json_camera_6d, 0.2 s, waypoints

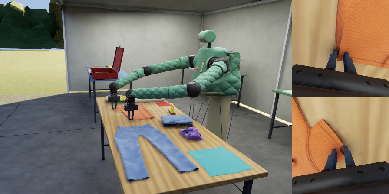R -307 104 2050, -3 97 25, -95 5 -30, 20. L -127 179 1785, -2 97 26, 95 -5 29, 19. Base. Camera 644, 3 -97 -25
{"right": {"position": [-0.307, 0.104, 2.050], "rotation": [0.301, 0.249, -0.920, -0.953, 0.050, -0.299], "gripper": 0.020}, "left": {"position": [-0.127, 0.179, 1.785], "rotation": [-0.297, -0.253, 0.921, 0.955, -0.054, 0.293], "gripper": 0.019}, "base": [0.000, 0.000, 0.000]}

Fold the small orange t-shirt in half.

{"right": {"position": [-0.305, 0.107, 2.051], "rotation": [0.300, 0.251, -0.920, -0.953, 0.045, -0.299], "gripper": 0.018}, "left": {"position": [-0.124, 0.181, 1.787], "rotation": [-0.296, -0.254, 0.921, 0.955, -0.044, 0.295], "gripper": 0.014}, "base": [0.000, 0.000, 0.000]}
